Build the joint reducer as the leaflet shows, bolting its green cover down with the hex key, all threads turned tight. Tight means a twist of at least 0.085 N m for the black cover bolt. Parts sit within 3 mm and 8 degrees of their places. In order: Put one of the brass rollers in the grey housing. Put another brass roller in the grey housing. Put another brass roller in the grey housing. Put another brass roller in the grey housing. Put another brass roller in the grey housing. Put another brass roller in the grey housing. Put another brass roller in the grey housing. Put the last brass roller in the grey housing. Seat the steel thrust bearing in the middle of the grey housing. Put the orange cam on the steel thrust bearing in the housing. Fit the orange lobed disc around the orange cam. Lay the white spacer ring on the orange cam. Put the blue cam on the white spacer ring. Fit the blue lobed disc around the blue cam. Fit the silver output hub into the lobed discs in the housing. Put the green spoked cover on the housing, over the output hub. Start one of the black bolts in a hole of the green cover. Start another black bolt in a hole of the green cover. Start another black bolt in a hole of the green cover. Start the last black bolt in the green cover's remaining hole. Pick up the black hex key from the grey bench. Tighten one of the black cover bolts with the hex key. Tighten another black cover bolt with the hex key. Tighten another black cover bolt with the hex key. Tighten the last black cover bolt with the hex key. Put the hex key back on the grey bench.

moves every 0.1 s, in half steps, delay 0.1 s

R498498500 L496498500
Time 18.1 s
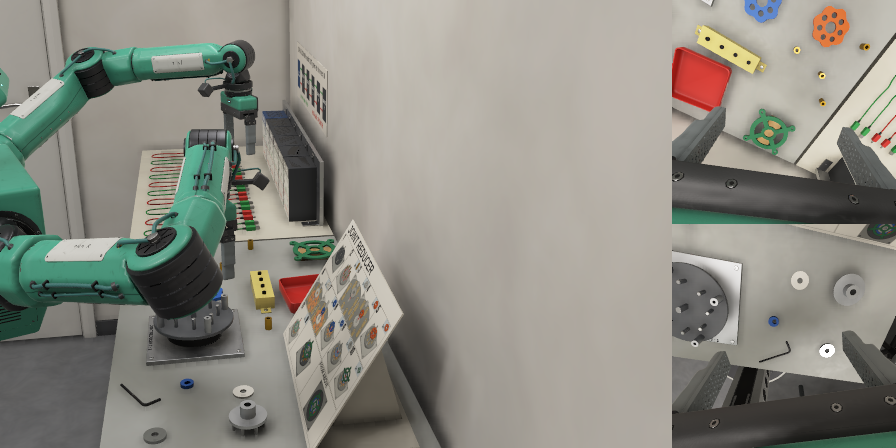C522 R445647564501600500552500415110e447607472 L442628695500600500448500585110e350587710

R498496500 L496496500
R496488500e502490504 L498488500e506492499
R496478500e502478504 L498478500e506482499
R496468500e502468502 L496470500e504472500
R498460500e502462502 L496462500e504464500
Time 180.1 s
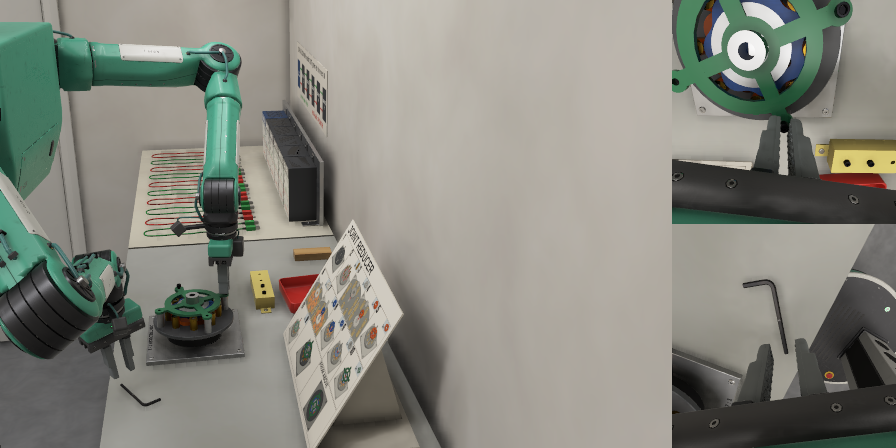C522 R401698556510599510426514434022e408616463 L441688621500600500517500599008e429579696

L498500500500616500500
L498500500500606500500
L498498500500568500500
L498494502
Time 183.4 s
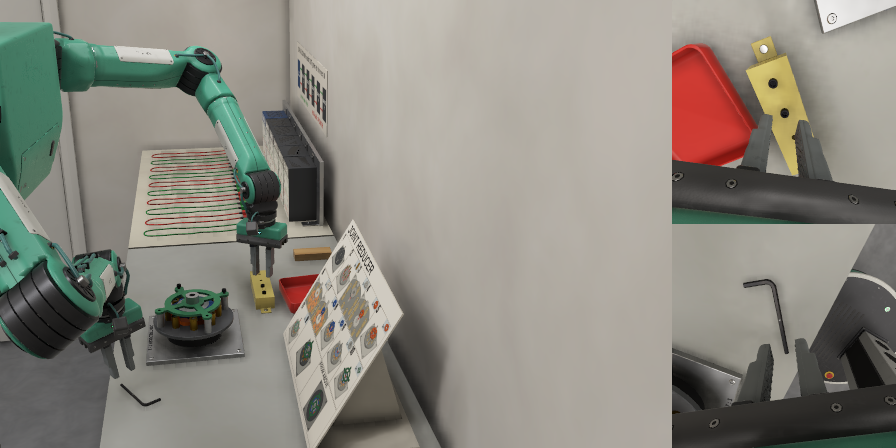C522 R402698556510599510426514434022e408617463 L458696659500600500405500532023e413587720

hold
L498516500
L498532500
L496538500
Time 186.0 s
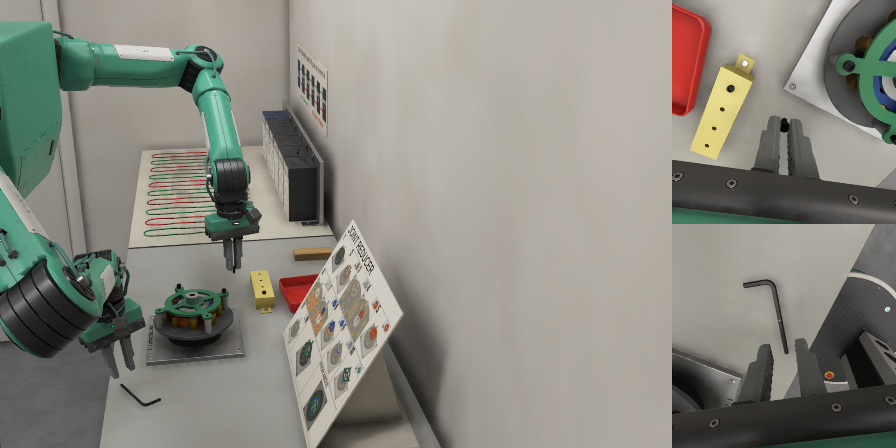C522 R402698556510599510426514434022e408616463 L441683638501600500422501437008e415587717

L451486443500408500500
L452488445500408500500e513532472
L452490445500410500500e513536470
L451492443500412500500e512542466
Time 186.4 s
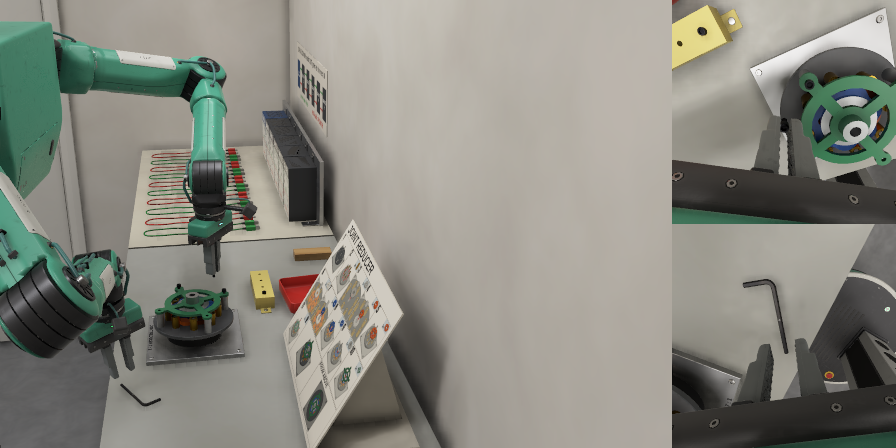C522 R401698556510599510426514434022e408616463 L431680626500600500478501402008e417594711

L449494441500412500500e512546462
L447496441500414500500e511548456
L445498438500416500500e511554451
L445502436500424500500e508558445
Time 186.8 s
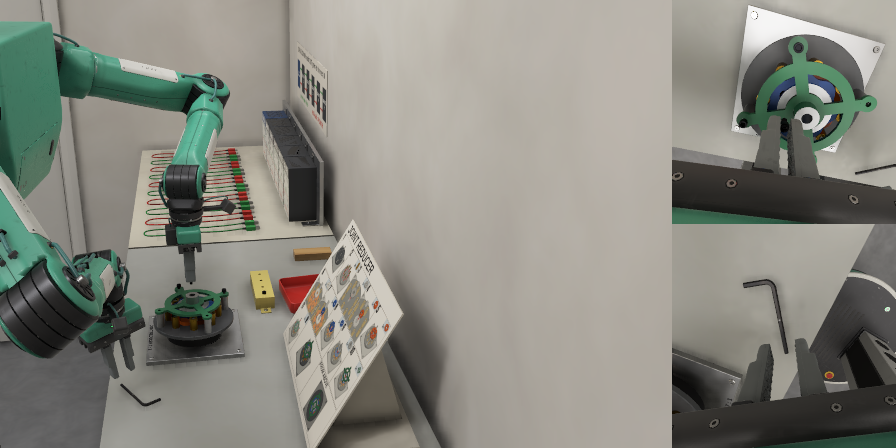C522 R402698556510599510426514434022e408616463 L422679615500600500533500406008e419602705

L445506436500434500500e506560441
L454516449500454500500e501550452
L468522467500476500500e498536466
L484514486498490500500
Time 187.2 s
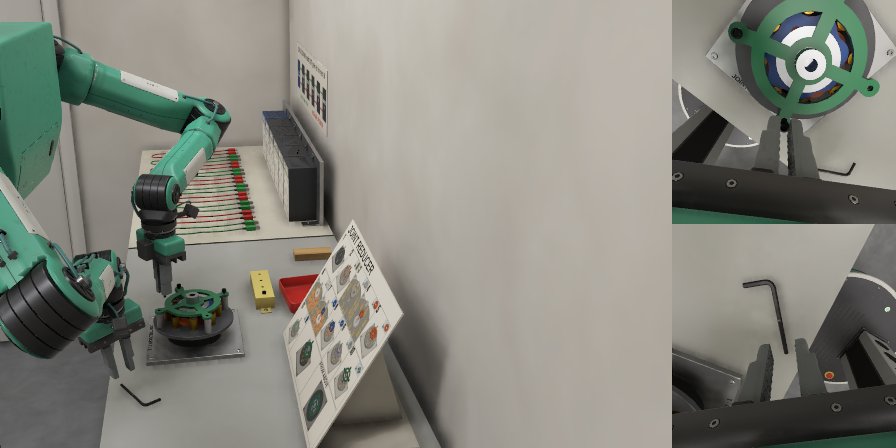C522 R402698556510599510426514434022e408616463 L411682601500600500574500433008e420616692

hold
hold
hold
hold
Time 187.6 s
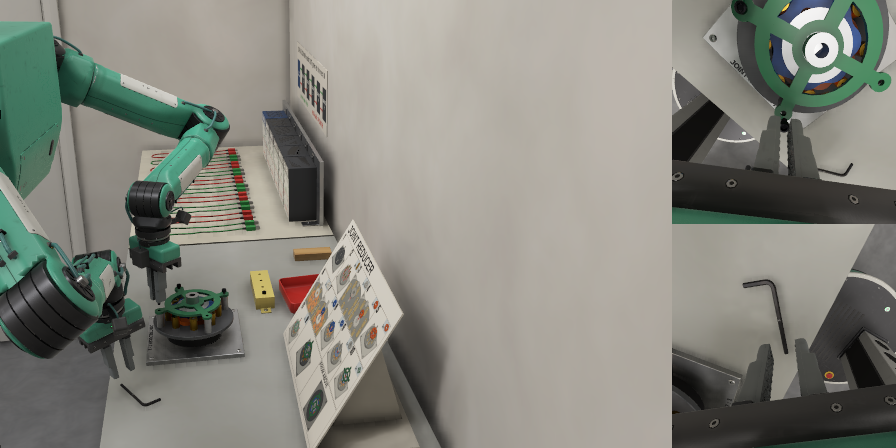C522 R401698556510599510426514434022e408616463 L410683600500600500576500435008e420617692

L498504500
L498508502502500498500
L498510502
L498510500
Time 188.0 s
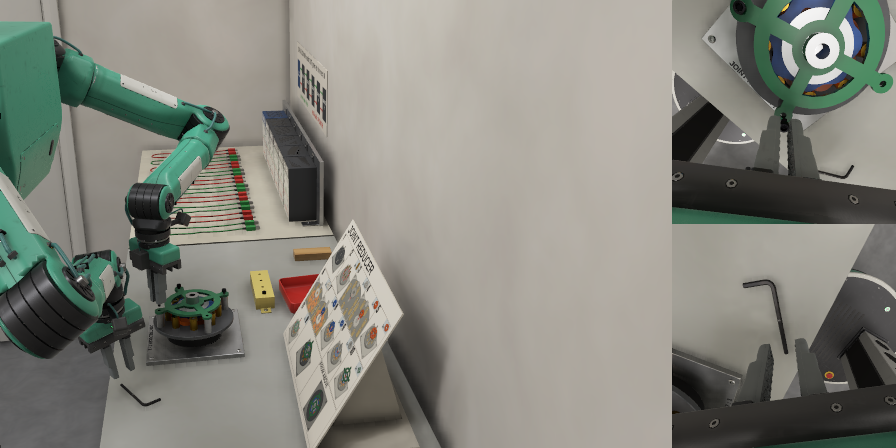C522 R401698556510599510426514434022e408616463 L410684600501600500576500434008e420617691

L498508500
L498506502
L498508502
L498510500
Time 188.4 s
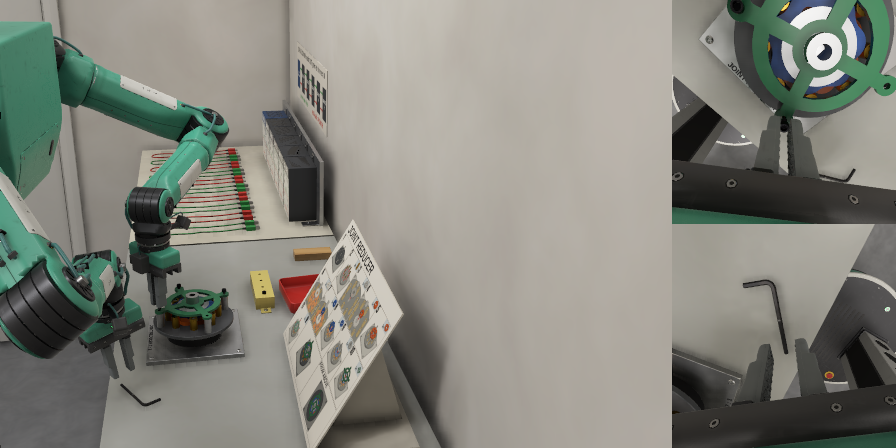C522 R401698556510599510426514434022e408616463 L410686600501600501576500434008e420618691

hold
hold
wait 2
L498500502
L498502502
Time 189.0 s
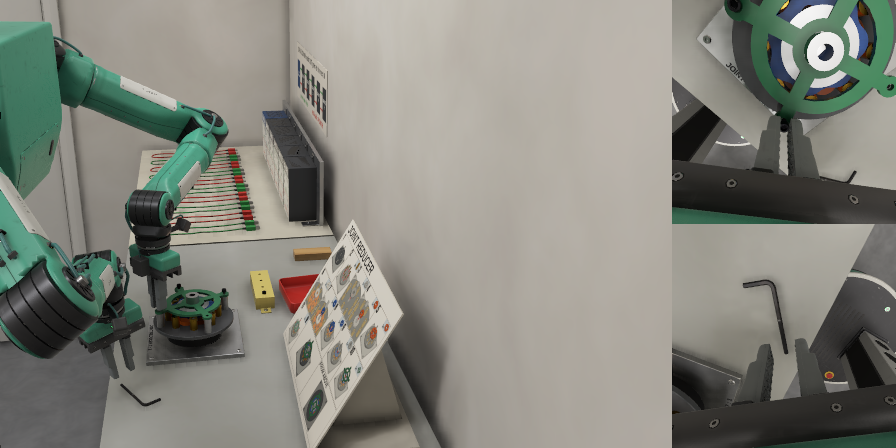C522 R401698556510599510426514434022e408616463 L410687600501600500576500434008e419619691

L498504502
L498504500
hold
hold
L498502500500546500500
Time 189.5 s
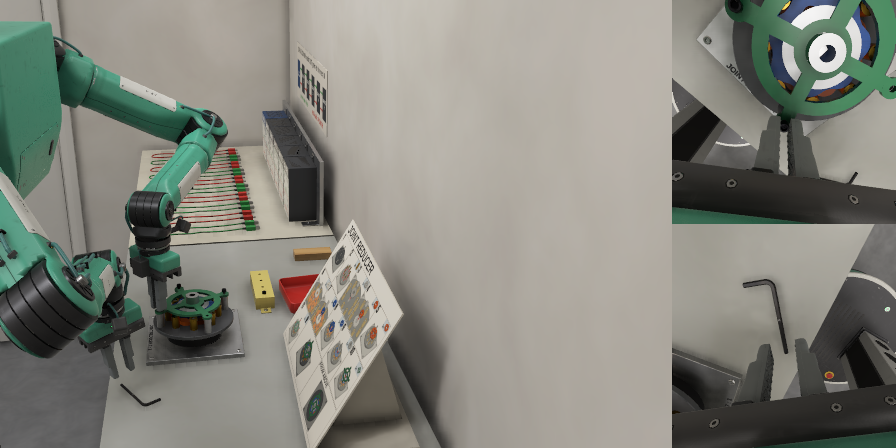C522 R401698556510599510426514434022e408616463 L410688600501600501576500435008e419619691

L498502500500594500500e529456489
L498502500500612500500
L498500500500614500500e534442482
L498502500498616500500
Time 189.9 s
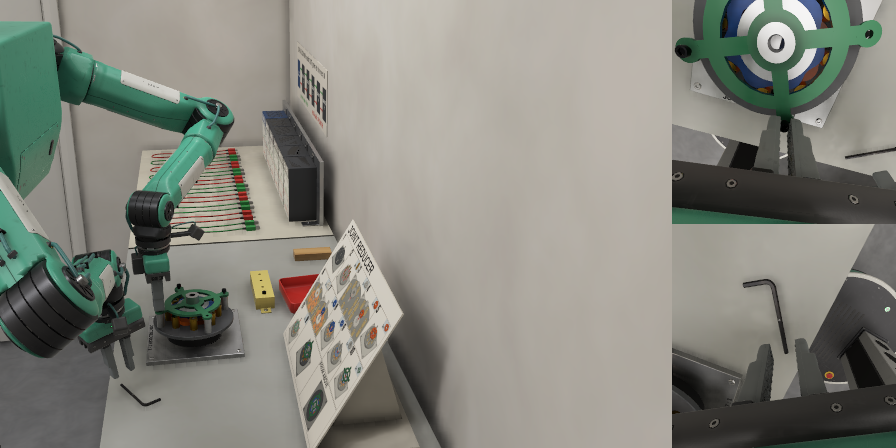C522 R401699556510599510426514434022e408616463 L410688601501600501522500403008e424612689

L498502500500616500500e530444479
L498502500500616500500
L498502500500614500500e525446473
L498502500498614500500
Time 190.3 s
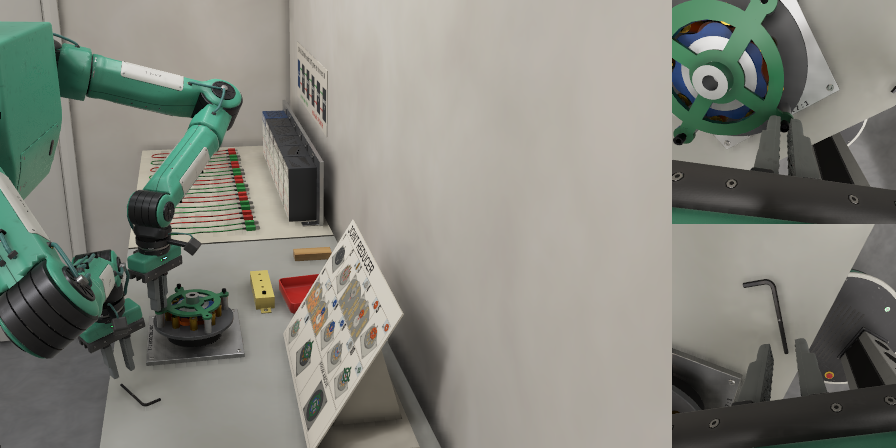C522 R401698556510599510426514434022e408616463 L410688601501600500442501419008e430600684

L498502500498614500500e521446470
L498502500500614500500
L498502500500614500500e520442460
L498502500500614500500
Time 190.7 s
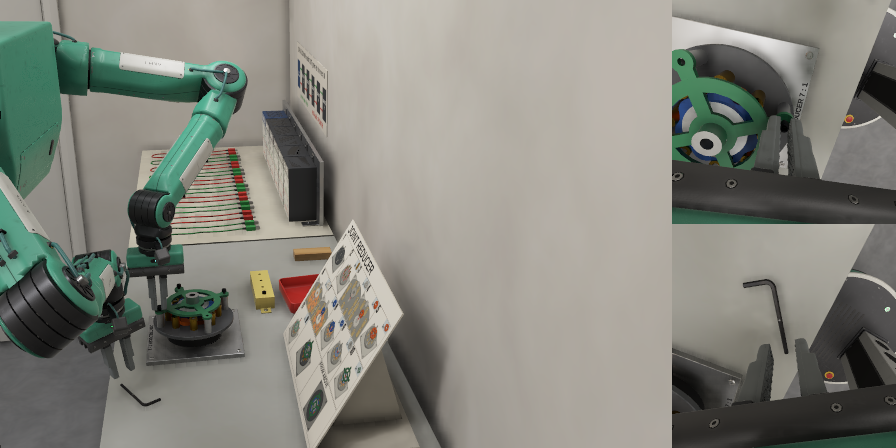C522 R401698556510599510426514434022e408616463 L410688601500600500401500489008e434589678

L498502500500614500500e508474481
L498502500498612500500e503488490
L498500500498614500500e502494498
L498500500500614500500e498508504
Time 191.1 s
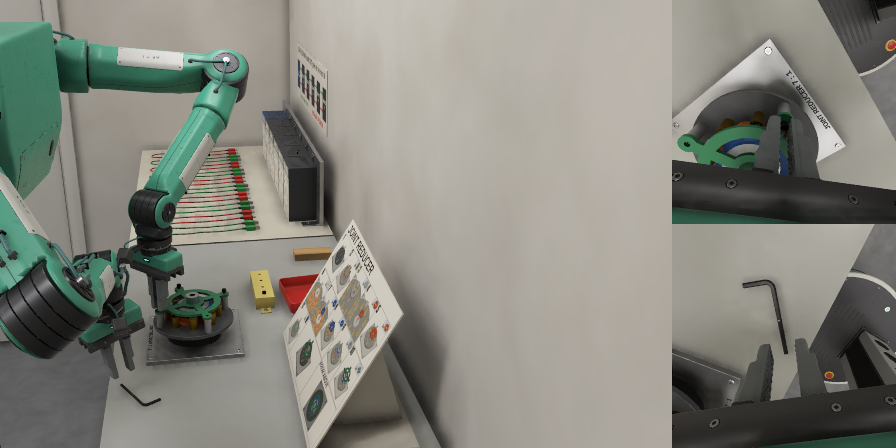C522 R401699556510599510426514434022e408617463 L410688601500600500432500573008e437581672

L498502500500614500500e500502502
L498502500500614500500e502496498
L498502500500614500500e500502498
L498502500500614500500e502496498
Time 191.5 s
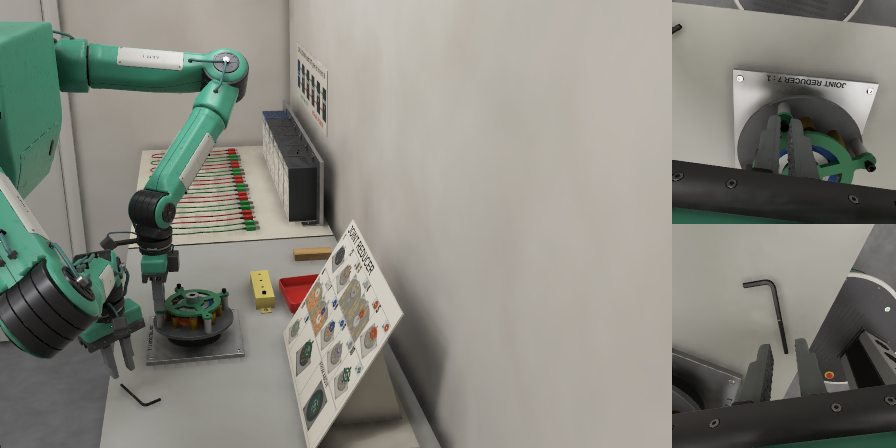C522 R401698556510599510426514434022e408616463 L410688601500600500510500599008e437581672

L498500500500612500500e500502500
L498500500500614500500e502496498
L498502500500612500500e502498496
L498502500500614500500
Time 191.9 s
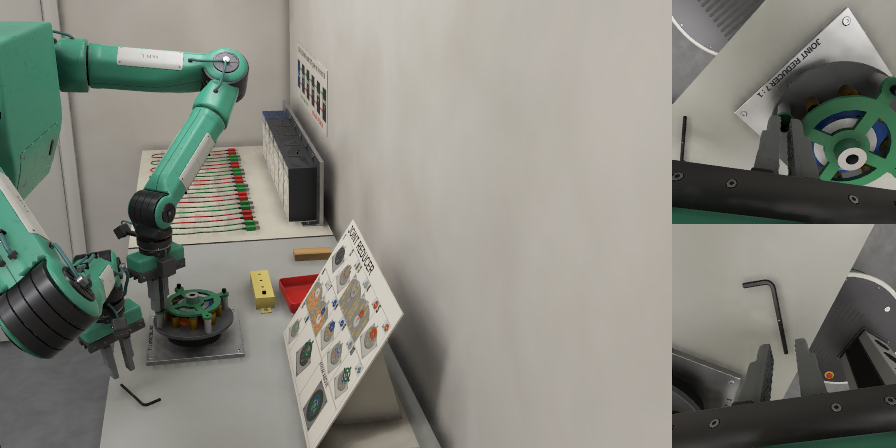C522 R401699556510599510426514434022e408616463 L410688600500600501574499567008e437581671

L498500500500606500500
L498498500500568500500
L498494500
hold
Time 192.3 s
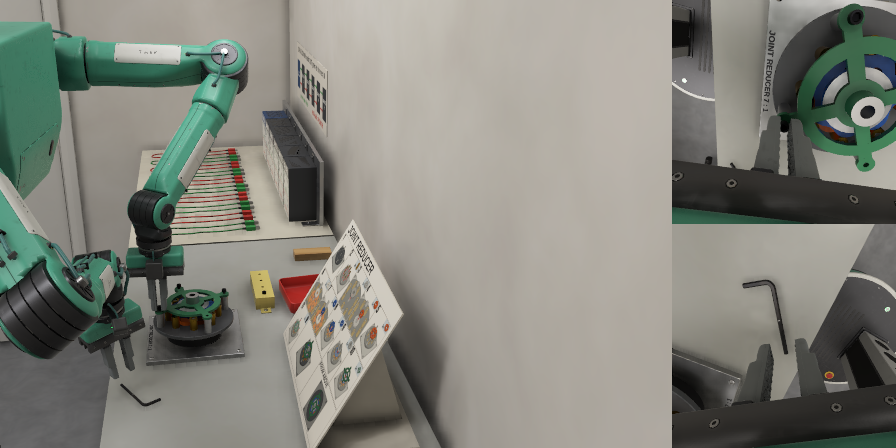C522 R401699556510599510426514434022e408616463 L410688600500600501599500513008e438575666

hold
L498494502498500498511
hold
L498494502500500500500
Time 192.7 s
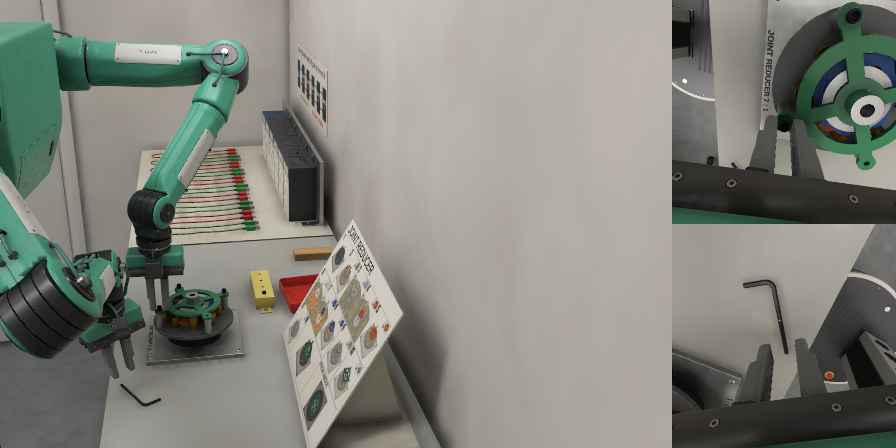C522 R402698556510599510426514434022e408616463 L410688600501600500599499513019e438575666

hold
L500490504
L505476509500498500500
L519470522500486500500
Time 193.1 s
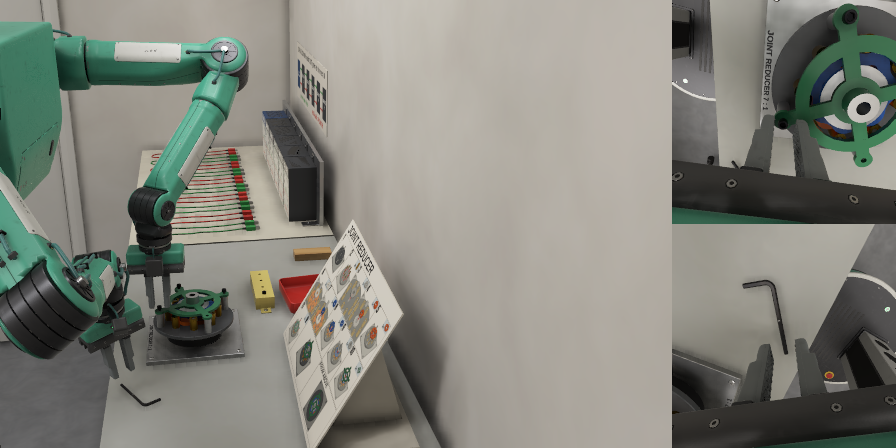C522 R402699556510599510426514434022e408616463 L410686601500600500599500513019e438574666

L534476538500466500500
L546486549500444500500e484512590
L552492555500428500500e474532606
L553498557500420500504
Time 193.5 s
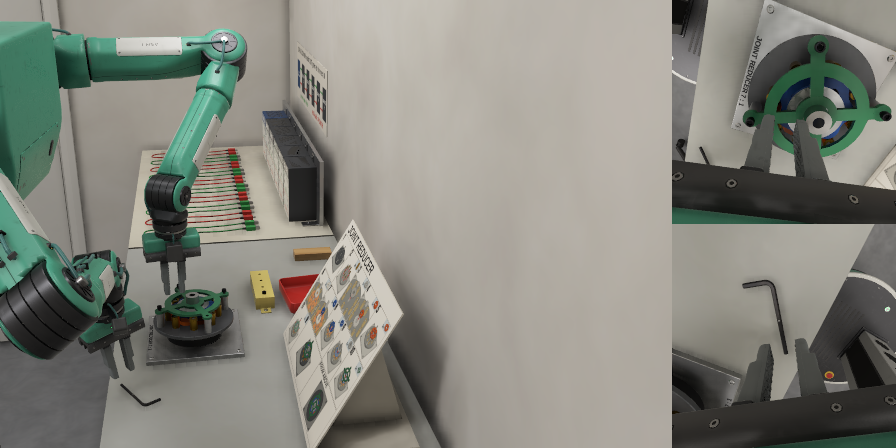C522 R401698556510599510426514434022e408616463 L418682609500600500591500542019e436571678

L548500553500420500500
L546502547500418498500
L543504545502414498500
L545504545502412500500
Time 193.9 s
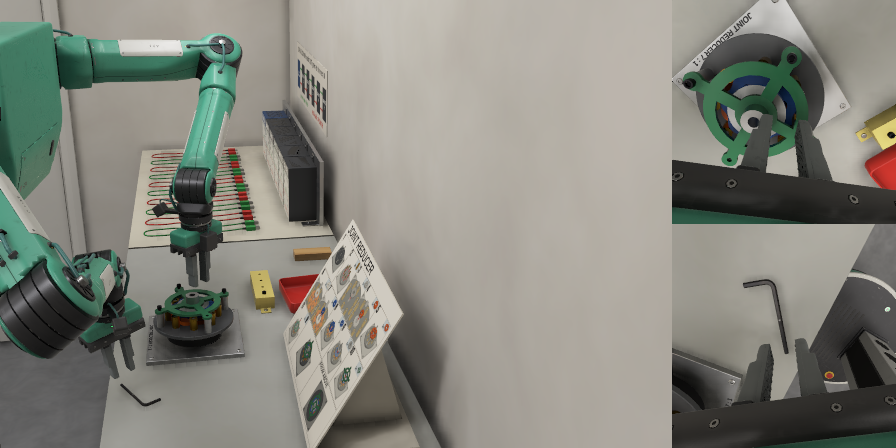C522 R402698556510599510426514434022e408616463 L429682619500600500551500586023e430576695

L546504547500412500500e475512547
L541506546500414500500e476514541
L541508544500414500500e478512537
L543510544500416498500
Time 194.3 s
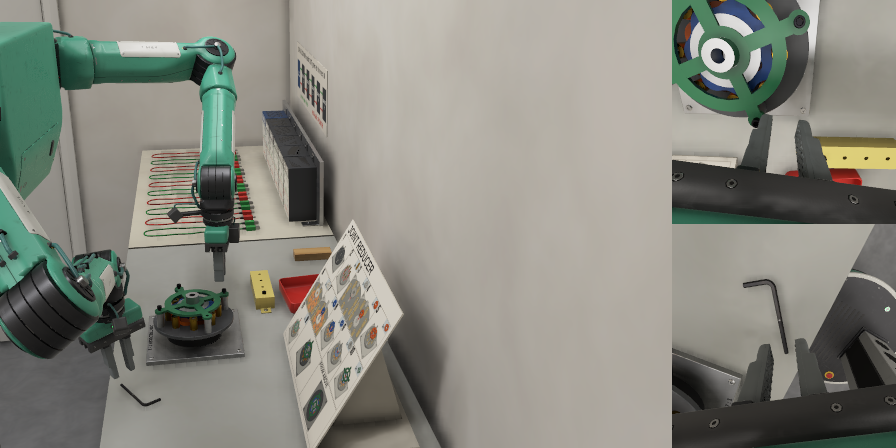C522 R401698556510599510426514434022e408616463 L440684630499600500480500598023e423580707

L545512545500416498500
L546516547500416500500
L548518549500418500500
L546524549502424500500
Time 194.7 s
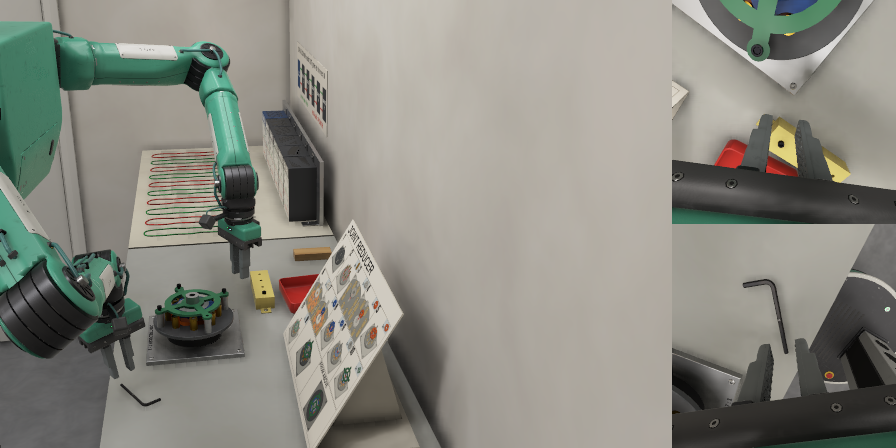C522 R401698556510599510426514434022e408616463 L449687639500600500432500573023e419583712

L546530549502430500500e491518509
L539534542500446500500
L529532529500468498500
L514524517500486498500
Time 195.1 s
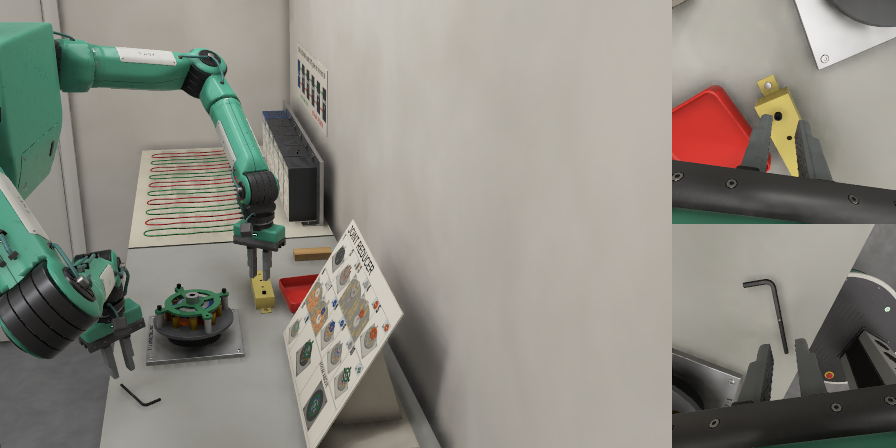C522 R402698556510599510426514434022e408617463 L459694649499600500406500534023e417588715

hold
L500500502
hold
hold
L498516498
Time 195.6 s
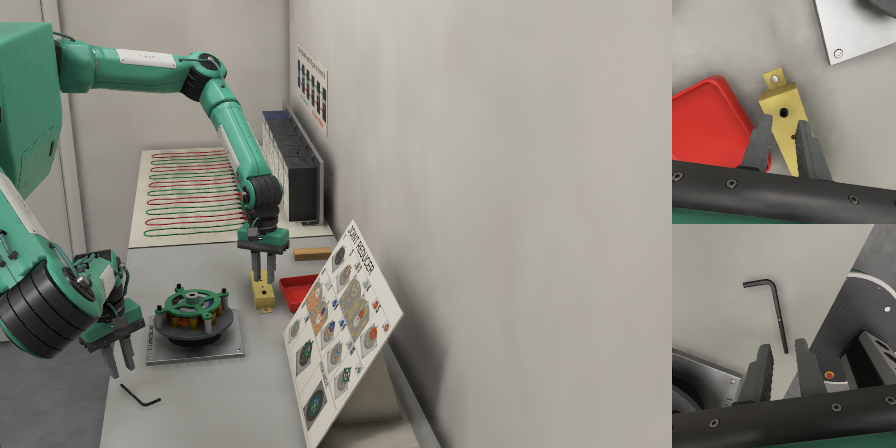C522 R401698556510599510426514434022e408617463 L460696650500600500405500532023e416589715

L498532498
L498536498
L500528500
L498516500
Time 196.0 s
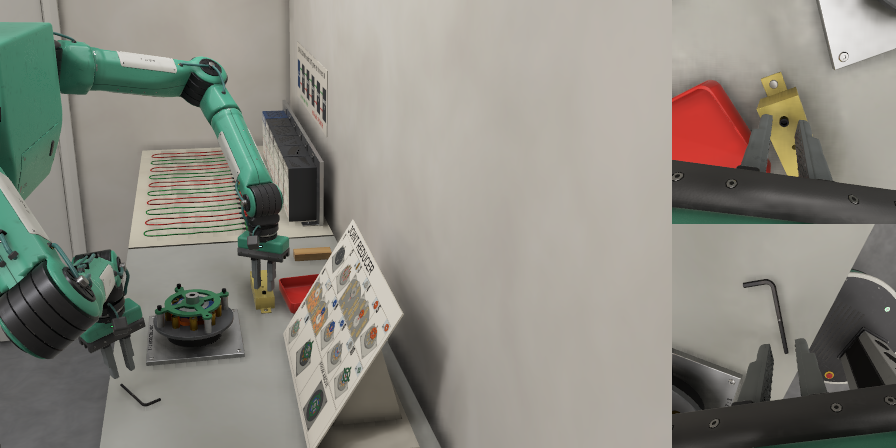C522 R401698556510599510426514434022e408617463 L460701650500600500405500532023e417593713

L498506500
L498500500
hold
L498500500500500500477
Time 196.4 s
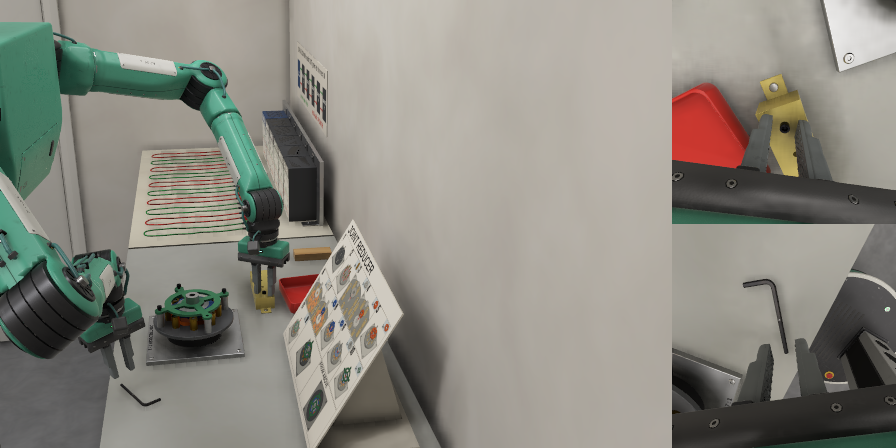C522 R401698556510599510426514434022e408617463 L460703650500600500405500532023e417594712

hold
hold
hold
hold
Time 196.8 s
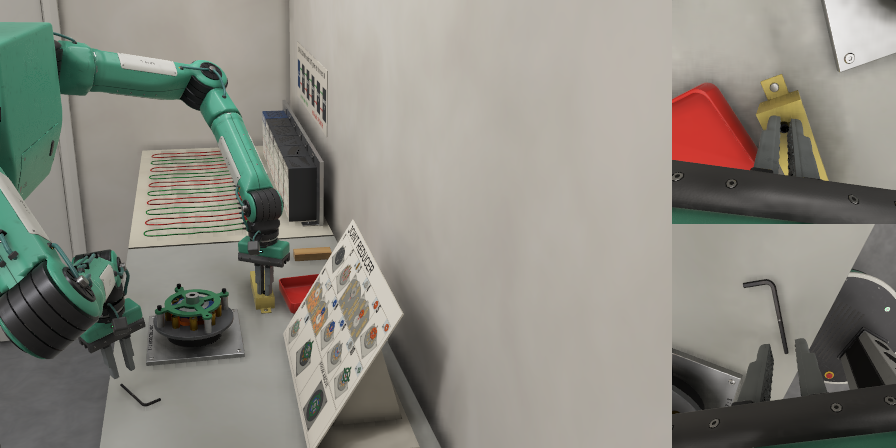C522 R401698556510599510426514434022e408617463 L460703650500600500405500532008e417594712

hold
L496476500
L496452496500494500500
L492436485500470500500
L485436472502442500500e504472502
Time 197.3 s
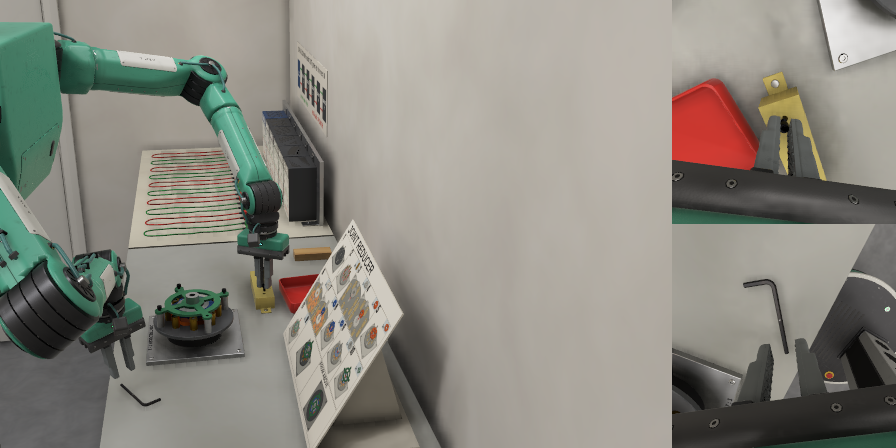C522 R402698556510599510426514434022e408617463 L460697649500600500404500528008e417592714

L479442458502424500500e509480493
L476456448500414500500e511496487
L474466447500408500500e512504483
L474472449500406500500e512508481
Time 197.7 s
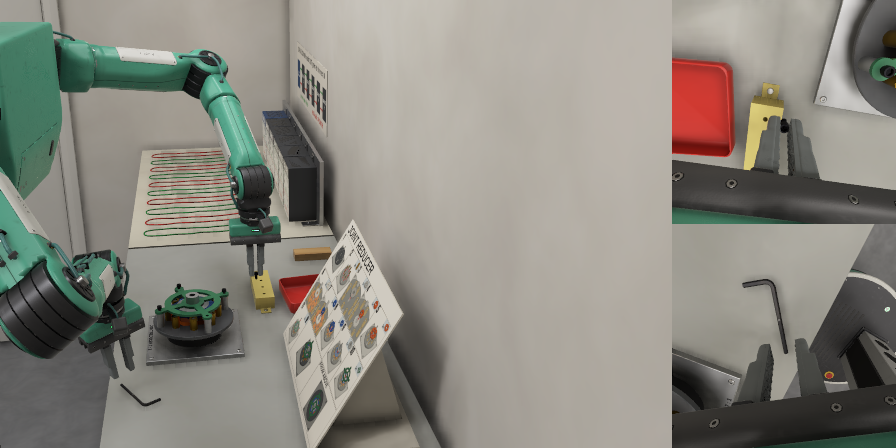C522 R401698556510599510426514434022e408616463 L455686640500600500404500472008e418588713

L476478448500406500500e512516479
L476482450500406500500e512516479
L474486451500404500500e511520477
L474488449500404500500e511522475
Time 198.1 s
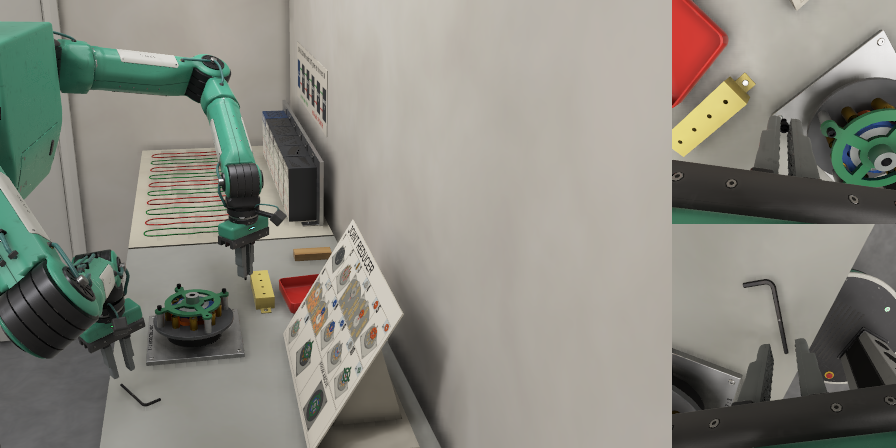C522 R401698556510599510426514434022e408616463 L451682629500600500445500417008e420590709

L474490449500404500500e511526473
L476490448500404500500e511528471
L474492449500404500500e511530469
L474492447500406500500e510532465
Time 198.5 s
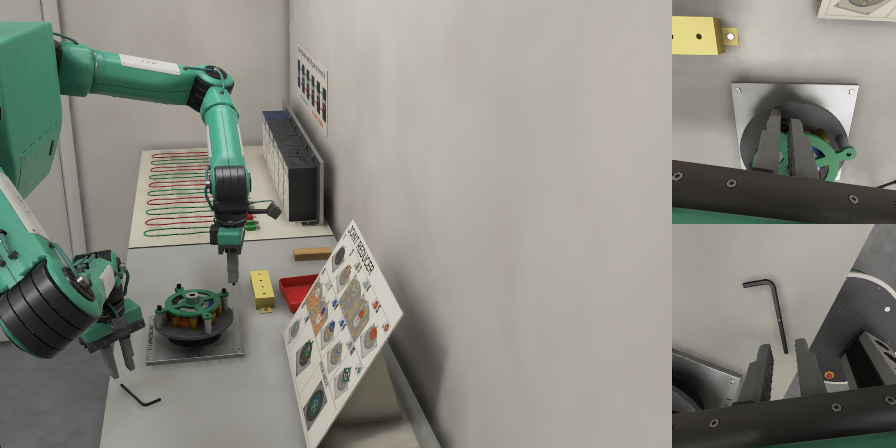C522 R401698556510599510426514434022e408616463 L446680618500600500512500401008e422595704

L472496445500406500500e510536461
L471500441500408500500e509540455
L469504439500414500500e509540451
L469508439500424500500
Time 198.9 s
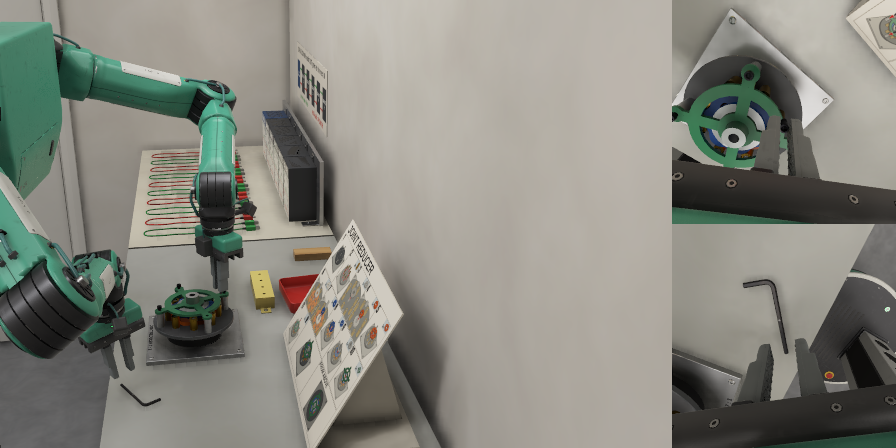C522 R402698556510599510426514434022e408616463 L440680606500600500572500430008e424602696

L474512449500448500500
L480514462500470500500
L490508481
L495502494500496498500
